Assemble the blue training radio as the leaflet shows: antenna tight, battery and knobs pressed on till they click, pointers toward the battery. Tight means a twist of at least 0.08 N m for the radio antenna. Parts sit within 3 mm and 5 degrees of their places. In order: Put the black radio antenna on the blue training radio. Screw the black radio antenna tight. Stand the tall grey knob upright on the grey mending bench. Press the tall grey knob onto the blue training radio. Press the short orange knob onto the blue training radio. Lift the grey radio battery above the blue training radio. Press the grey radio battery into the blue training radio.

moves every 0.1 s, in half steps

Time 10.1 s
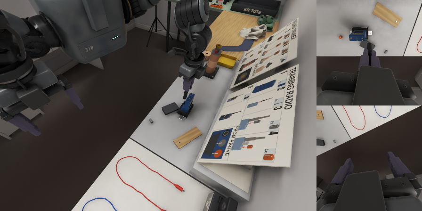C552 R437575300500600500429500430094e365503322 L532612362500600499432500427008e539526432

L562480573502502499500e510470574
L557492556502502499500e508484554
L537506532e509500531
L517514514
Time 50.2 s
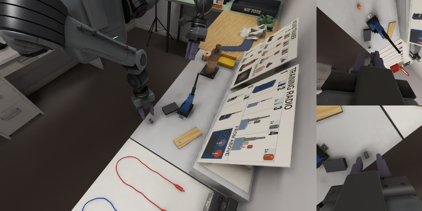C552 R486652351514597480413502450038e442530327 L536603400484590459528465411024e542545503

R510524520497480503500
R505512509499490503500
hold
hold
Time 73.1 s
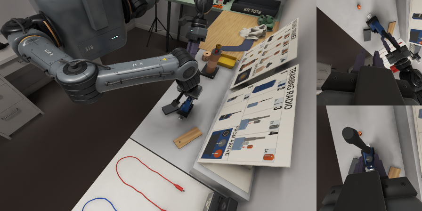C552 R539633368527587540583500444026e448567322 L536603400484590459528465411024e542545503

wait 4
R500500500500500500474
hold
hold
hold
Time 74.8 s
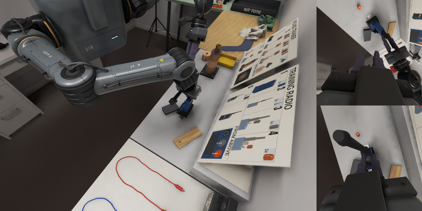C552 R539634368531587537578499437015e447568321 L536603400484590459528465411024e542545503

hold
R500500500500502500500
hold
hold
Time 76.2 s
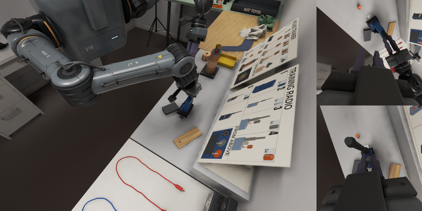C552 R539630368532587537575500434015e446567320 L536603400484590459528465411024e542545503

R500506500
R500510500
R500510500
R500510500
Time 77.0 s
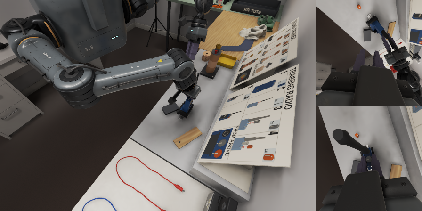C552 R539633368533587537575500434015e446569320 L536603400484590459528465411024e542545503

R500516500
R498520501
R498524501
R498528501
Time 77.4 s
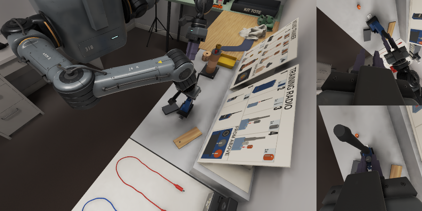C552 R539634368533587538576500435015e446569320 L536603400484590459528464411024e542545503

R498500501500500500500
hold
R501502502498502501500
hold
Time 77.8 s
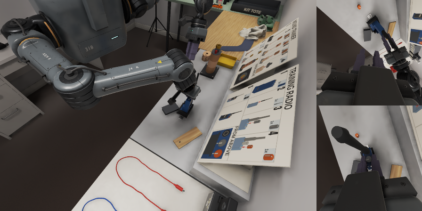C552 R539634368533587537575500434015e446569320 L536603400484590459528465411024e542545503

hold
R500500500
hold
R500496500
R500492500
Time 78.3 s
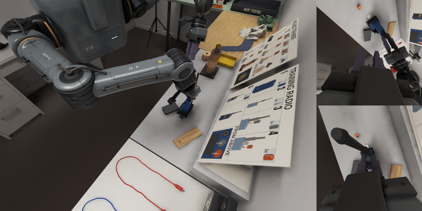C552 R539633368533587537575500434015e446569320 L536603400484590459528465411024e542545503

hold
R502496499501500502500
hold
R500498500500500500500
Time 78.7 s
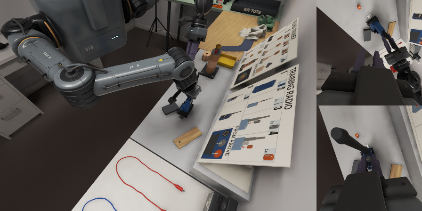C552 R539633368532587537575500434015e446569320 L536603400484590459528465411024e542545503

hold
hold
R500502500
R500504500500500500511
R500504500
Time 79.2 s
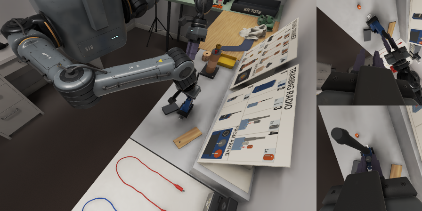C552 R539633368532587537575500434015e446569320 L536603400484590459528465411024e542545503

hold
hold
hold
hold
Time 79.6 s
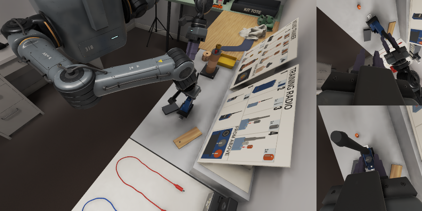C552 R539633368532587537575500434026e446569320 L536603400484590459528465411024e542545503

hold
hold
R490478488 L504508499506484506514
R476458476 L508516500515466516500
R448454460497502499500 L511526496524446524500
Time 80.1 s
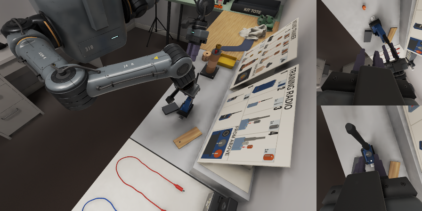C552 R535628364533587536575499434026e444567317 L538605400483591463546474415028e543544501

R419462448496502499500 L514534498532430530500
R401466438494502500500 L514540498537422531500e516476449
R396472436493502498500 L516544497536422529500e514482445
R394474436495504497500e394488441 L518550499537420526500e514490445
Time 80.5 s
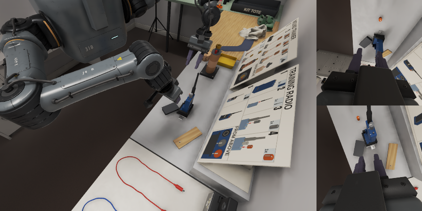C552 R514621351535588531573495432026e425565303 L541615399479595478588509453038e546539490

R393476437494504500500e388472451 L516556499539420524500e516496443
R393474437494502500500e385462460 L516560499539420519500
R393472437495502497500e377474469 L516564499540418515500
R393474437495502497500e379484481 L516568497541418510500
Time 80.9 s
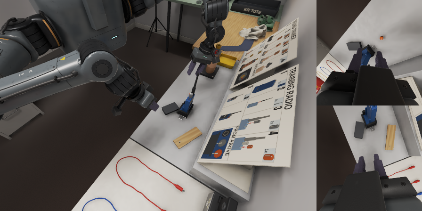C552 R490614337538589526571490431026e399559293 L545628399474596492594527519038e550540477

R393476437494502500500 L516572497542420508500
R394474436494504500500 L518578499543420503500
R394474436494504500500 L516580499542420502500
R392474435493502498500e374488520 L512576498539428498500
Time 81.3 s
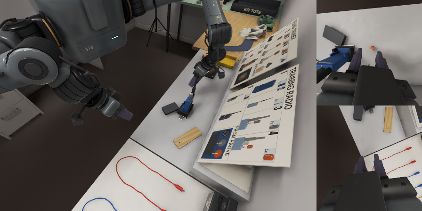C552 R467609323539590520569486429026e372558292 L548646399470595507564514575038e553547462

R394474436495502497500e378484531 L512566498533442498500
R405476444496504499500 L508546498523460499500
R421480453496502499500 L506526500514474498500
R444486467 L504510501508488498500
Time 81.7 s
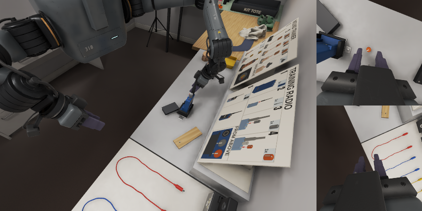C552 R448604311542589517568482429026e348557299 L550654399469594514541500591038e554553453

R466492479498502501500 L503504501
R486496490
hold
R500500500
hold
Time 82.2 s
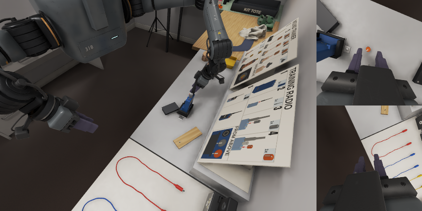C552 R445603309541590516567481428026e344557301 L550655399469594514541500591038e554554452

L499502498
L499516498500502500500
L499532498500504500500
L499544498498504501500
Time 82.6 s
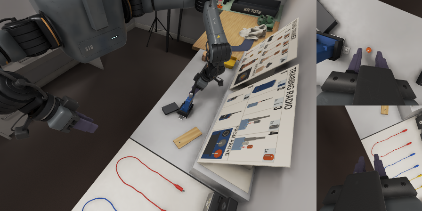C552 R445603309541590516567482428026e345557301 L550659398469594515542500591038e554555450

L501548497
L500540500
L500526500
hold
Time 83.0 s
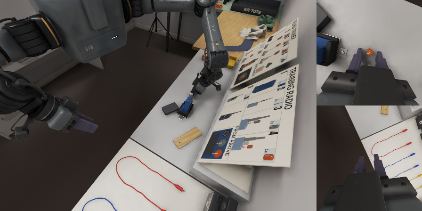C552 R445603309541590516567482428026e345557301 L550667398469594514543501590038e554560448

hold
L500500500500500500462
hold
hold
hold
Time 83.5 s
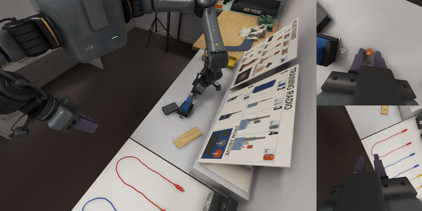C552 R445603309541590516567482428026e345557301 L550667398469594514543501590032e554561448

hold
hold
hold
hold
L503474497499502498500
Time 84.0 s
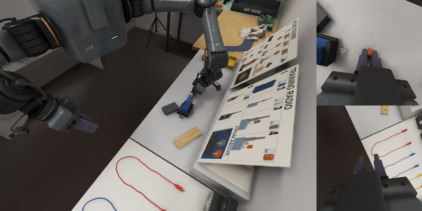C552 R445603309541590516567482428026e345557301 L550666398469594514543500590015e554561448

L508446491499508498500e497462499
L527424471497522497500e488444474
L543414449492538496500
L554408437490548495500
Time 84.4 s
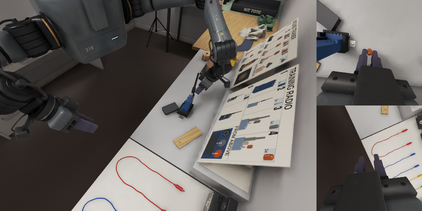C552 R445603309541590516567482428026e345558301 L555652392474595516557502582015e551550444

L557408432489552493500
L553410429489558493500
L548410426489568491500
L535412424491580490500
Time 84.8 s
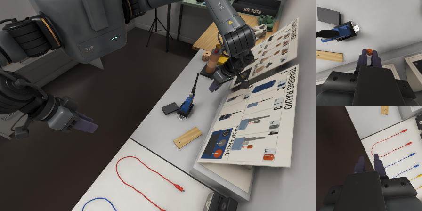C552 R445603309541590516567482428026e345558301 L568629375488598516591504542015e542538428

L518420430493588490500
L494436441496594489500
L475454453501596489500
L450476465505594490500e469456493
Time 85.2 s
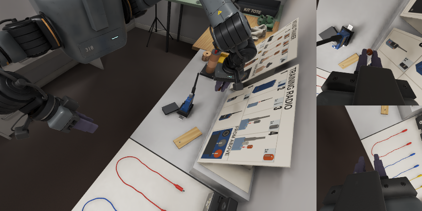C552 R445603309541590516567482428026e345558301 L566616362508598517596497472015e530527417

L426498479510592491500e483466505
L406518495512586492500e490476507
L394534508514578491500
L400540514515566493500
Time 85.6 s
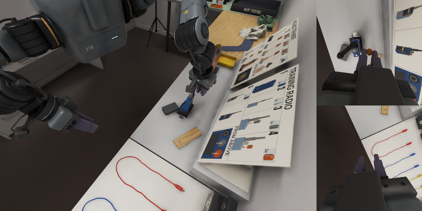C552 R445603309541590516567482428026e345558301 L545621362526595515560496420015e526521418

L416540511513552494500
L448534508508532498500
L476528505504514499500
L492516502
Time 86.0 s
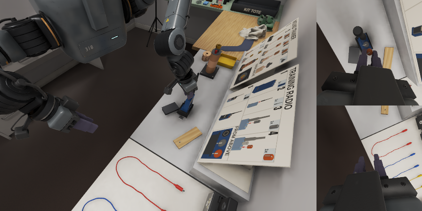C552 R445603309541590516567482428026e345557301 L535628363531594514542500409015e523520414

hold
hold
hold
L502502499500502500500
L500506500500508500500e509508501
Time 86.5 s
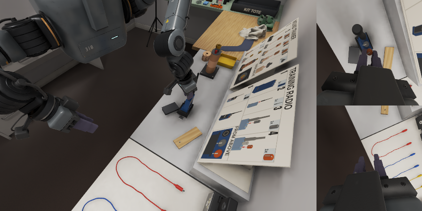C552 R445603309541590516567482428026e345557301 L535628363531594514541500409015e523521414

L500510500500510500500e514512504
L500510500500510500500e514512504
L500510500500510500500e511512501
L500510500
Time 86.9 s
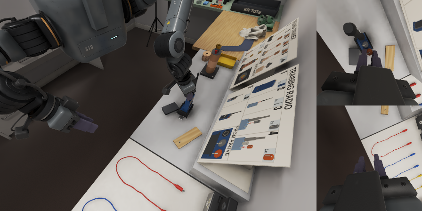C552 R445603309541590516567482428026e345557301 L535630363532594512534500406015e526523415

L501512502500504500500
L501512502
L500510500
L500510500
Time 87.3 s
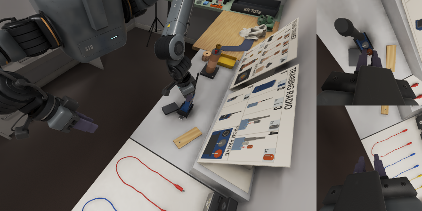C552 R445603309541590516567482428026e345557301 L535633363532594511533500405015e527525414

L500510500
L500510500
L500512500
L498516501
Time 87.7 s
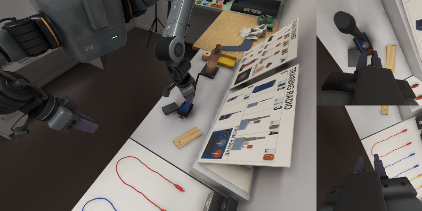C552 R445603309541590516567481428026e345557301 L535634363533594511533500406015e527525414

L498520501
L498524501
L497528503
L496500501501500502500
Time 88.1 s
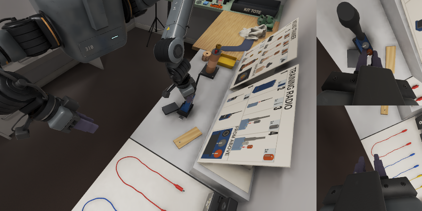C552 R445603309541590516567481428026e344557301 L535635363534593512533500406016e526526413

L497500503
hold
L500498500
hold
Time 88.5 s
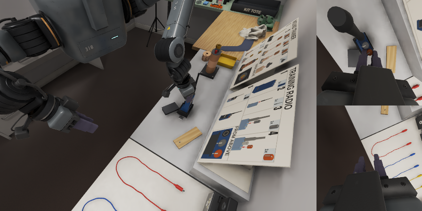C552 R445603309541590516567481428026e345557301 L535634363533594511533500406015e527526413

hold
L500494500
L500490500
L500492500501500502500
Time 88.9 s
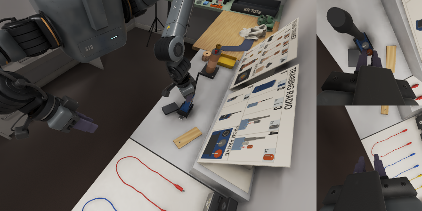C552 R445603309541590516567482428026e345557301 L535634363533594511533500406015e527525414

hold
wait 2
L498502501
L500504500500500500511
L500504500
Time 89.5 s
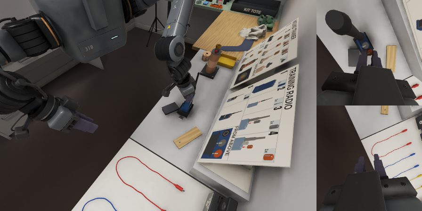C552 R445603309541590516567482428026e345557301 L535634363532594511533500406015e527526414

hold
hold
hold
hold
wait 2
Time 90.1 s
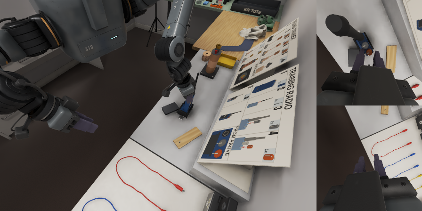C552 R445603309541590516567482428026e345557301 L535634363532594511533500406026e527526414

L493480498
L483468499499500503540
L464498507495496510540
L447542518490492522540
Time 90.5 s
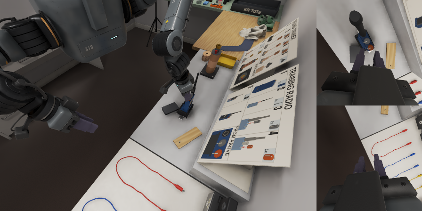C552 R445603309541590516567481428026e345557301 L531631363529595510534499406032e527524416

L439572527488490529540
L442584528488488529530
L449578526489490526500
L458564521492492521500
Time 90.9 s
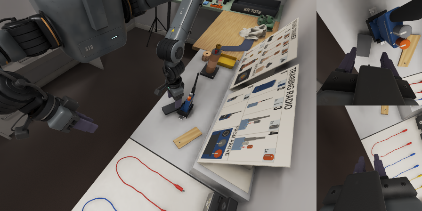C552 R445603309541590516567482428026e345557301 L518648369509600503542499409066e538535422

L473544515495494516500
L484526509497496509500
L493510504
L498502501499500503500
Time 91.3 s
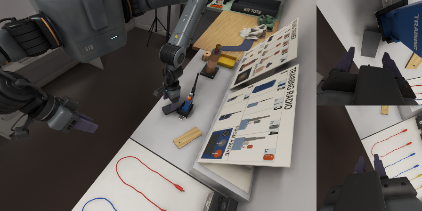C552 R445603309541590516567482428026e345557301 L514654371501600500545500411076e542541424

hold
L500500500
L500504500
L502518499
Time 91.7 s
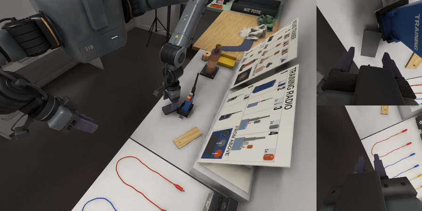C552 R445603309541590516567482428026e345557301 L514655371500600500545500411076e542541425

L502532499
L502544499
L501548497e508550491
L499540498
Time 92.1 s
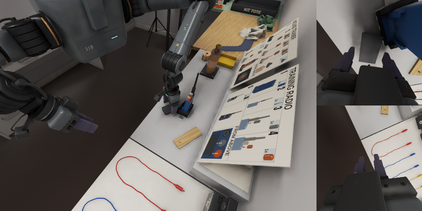C552 R445603309541590516567482428026e345557301 L515664371500600500545500411076e543549422

L500526500
hold
L500504500
L500500500500500500460
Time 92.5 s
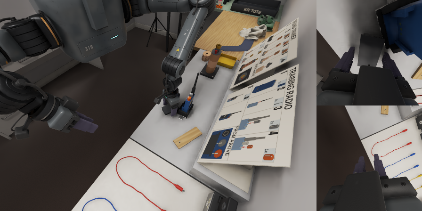C552 R445603309541590516567482428026e345557301 L515667371500600500545500411076e543552422

L500500500502500499460
L500500500500500500460
L500500500
L501500502500500500460
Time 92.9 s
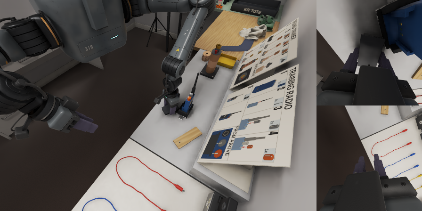C552 R445603309541590516567482428026e344557301 L515667371500600500545500411052e543552422

L500500500500500500460
L500500500500500500490
L500500500500500500490
L500500500500500500490
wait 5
R526496511506504492540 L500476500
R558490524513508481540 L499450496
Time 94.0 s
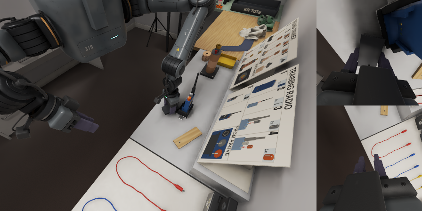C552 R445603309542589516567481428026e345557300 L514667371500600500545500411051e543550422

R589484537520512469540 L500428479497502511500
R612480545526516461540 L494412460491502526500
R622476550529516458531 L493402444487504538500
R625472551531516457500 L496400434483506545500
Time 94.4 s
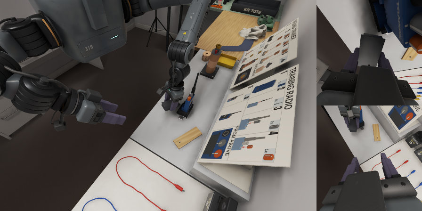C552 R469599320566570525553480417067e349561298 L513647363483598494543502410051e546543430

R622472550533514458500e542522481 L503396434480506550500
R620472549533512458500e555532481 L513392440479506553500
R620470549535512458500e569546481 L524390449479504553500
R617472547535510458500e574554483 L533390456479504553500
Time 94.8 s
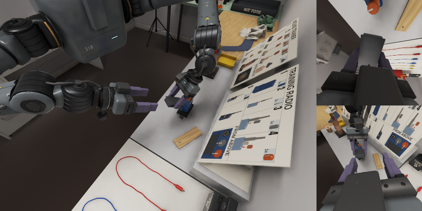C552 R496593331586540532540488409069e362568294 L516624350447583481538503408051e549544439

R605474543532508461500 L542390466478504551500
R588478535528506468500 L547394477477504549500
R562484525520504477500 L548406485480504544500
R538492513512502486500 L546426492484502536500
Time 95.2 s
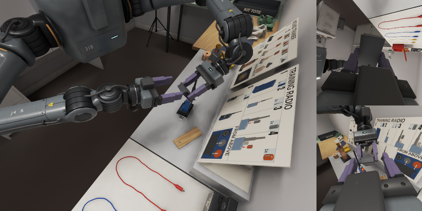C552 R515588339593513534534499406069e377579293 L526600345421555472534501406051e550547441

R516496504 L532450494489502524500
L518470497494500514500
R500500500499500498500 L506486498498500507500
L503496501
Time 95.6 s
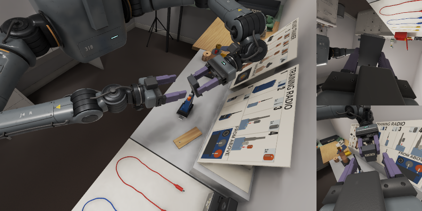C552 R517587339594509534534500406069e379581293 L531593344415543470534500406051e551549441

hold
hold
R514498506
R531498511501502497500
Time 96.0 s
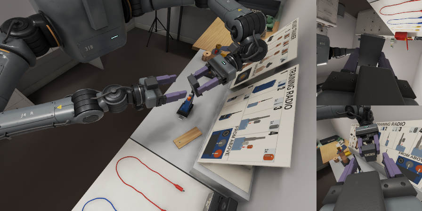C552 R518588340594509534534500406069e381582293 L531593345415543470533500406051e551549441

R543500516
R545504516e547506502
R535502512e540498502
R523500507
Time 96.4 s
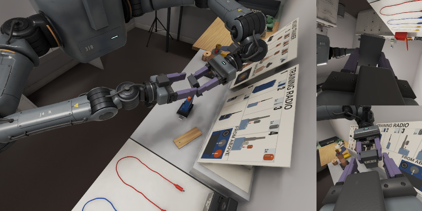C552 R527588343594507533533500406069e390583293 L531593345415543470534500406051e551549441

R511500503
hold
hold
R497500499500500500460
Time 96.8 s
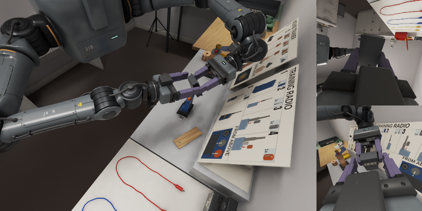C552 R528588344594507533533500406069e392583294 L531593345415543470534500406051e551549441

R500500500500500500460
R500500500500500500460
hold
R500500500500500500460
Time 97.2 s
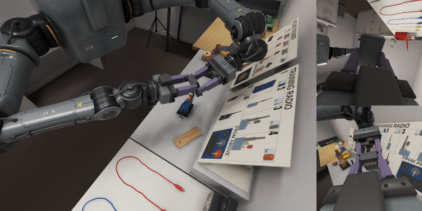C552 R528588344594507533533500406043e392583294 L531593345415543470534500406051e551549441

R500500500500500500460
R500500500500500500490
R500500500500500500490
R500500500500500500490
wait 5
L499500498500500500516
hold
L500500500
hold
